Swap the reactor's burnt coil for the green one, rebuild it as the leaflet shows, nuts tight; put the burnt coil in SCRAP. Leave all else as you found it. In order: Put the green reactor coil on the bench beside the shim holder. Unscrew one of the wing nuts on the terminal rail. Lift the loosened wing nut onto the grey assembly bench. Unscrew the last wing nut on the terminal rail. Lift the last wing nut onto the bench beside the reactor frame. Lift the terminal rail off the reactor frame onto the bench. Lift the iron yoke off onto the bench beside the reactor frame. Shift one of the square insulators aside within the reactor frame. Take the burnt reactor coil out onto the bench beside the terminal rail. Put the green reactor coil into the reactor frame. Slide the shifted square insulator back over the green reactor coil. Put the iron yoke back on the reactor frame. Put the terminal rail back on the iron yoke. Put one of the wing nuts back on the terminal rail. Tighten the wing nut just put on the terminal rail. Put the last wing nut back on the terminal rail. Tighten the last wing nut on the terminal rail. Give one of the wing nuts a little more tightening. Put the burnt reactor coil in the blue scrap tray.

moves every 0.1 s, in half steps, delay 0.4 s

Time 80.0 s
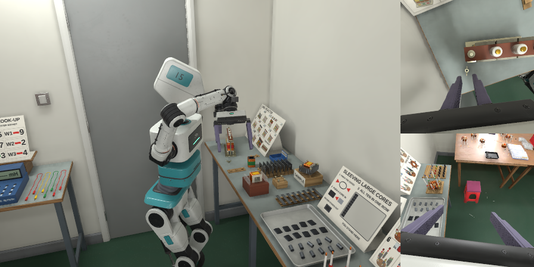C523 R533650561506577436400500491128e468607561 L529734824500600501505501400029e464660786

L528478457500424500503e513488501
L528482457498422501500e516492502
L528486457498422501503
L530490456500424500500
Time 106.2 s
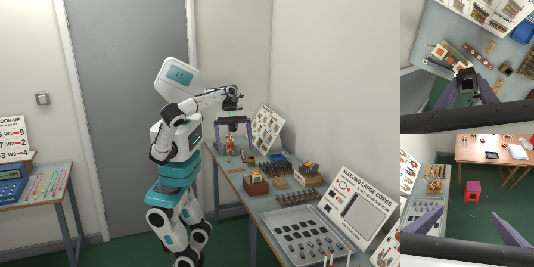C523 R533650561506577436400500491128e468606560 L551708775499600500569501427049e478654788

L507592463500538500500
L502596473500528500500
L502596484500516500500
L502592493500508500500
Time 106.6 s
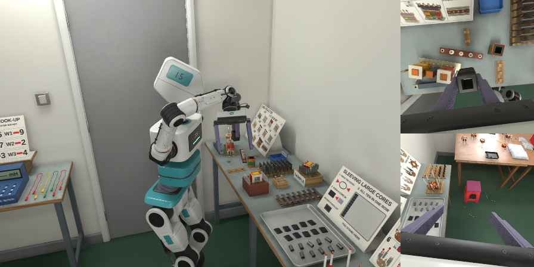C523 R533650561506577436400500491128e468606560 L554721761500600500523500403049e485657789

L499574498
L498550501
L500526500
L500510500
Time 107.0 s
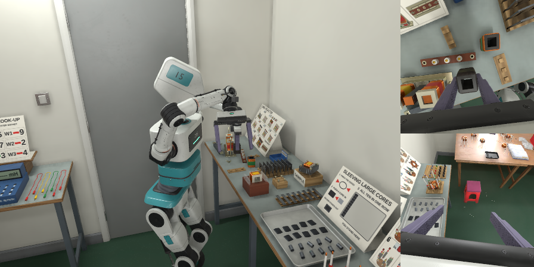C523 R533650561506577436400500491128e468606560 L555742755500600500500500400049e491658789

L500500500
L498500501500500500515
L498500501500500500514
hold
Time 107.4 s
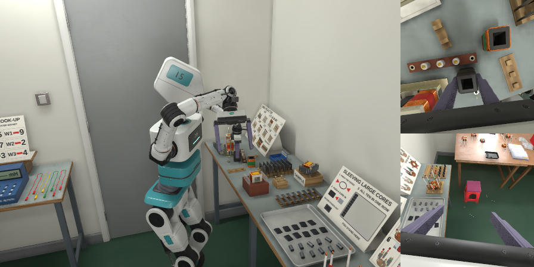C523 R533650561506577436400500491128e468606560 L555755754500600500499500400049e495659788

hold
hold
hold
hold
hold
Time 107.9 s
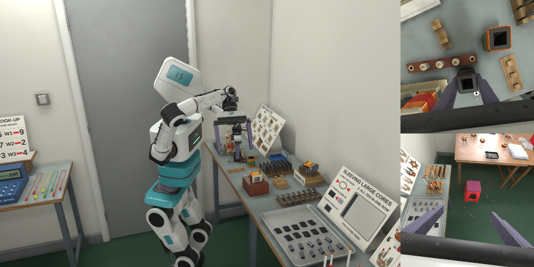C523 R533650561506577436400500491128e468606560 L555756754500600500499500400049e495659788

L500464500
L502426499e475498503
L501402497500498500500e473498502
L505396496500492500500e483498500
L514402486501470502500e507510502
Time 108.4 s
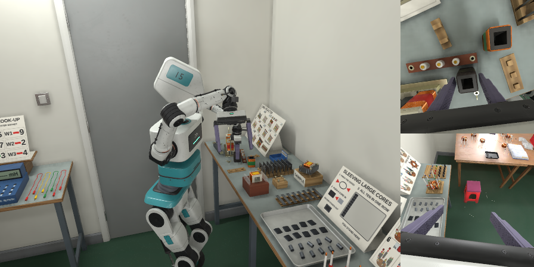C523 R533650561506577436400500491128e468606560 L555755754500600500499500400063e495659788

L525418475499448503500
L535454469498432501500
L538488466500424500500
L539510463500420500500
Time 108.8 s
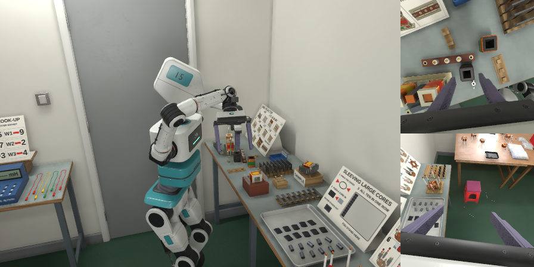C523 R533650561506577436400500491128e468606560 L556734754501600500504500400063e490658789

L540522460500420500503
L538530461500420500500
L538534461500420500500
L539538463500418500500
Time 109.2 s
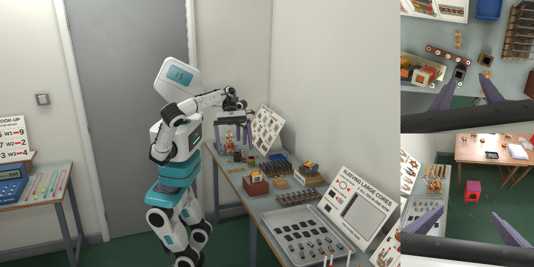C523 R533650561506577436400500491128e468606560 L563726747500600500553500415063e499662788

L538544466499422498500
L528556474499442498500
L517560483499466498500
L508540493499484498500
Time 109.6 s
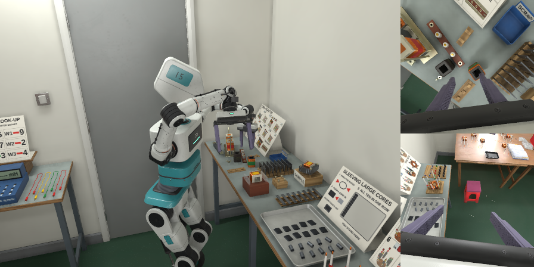C523 R533650561506577436400500491128e468606560 L572733738499600500592501461066e512667785

hold
hold
hold
hold
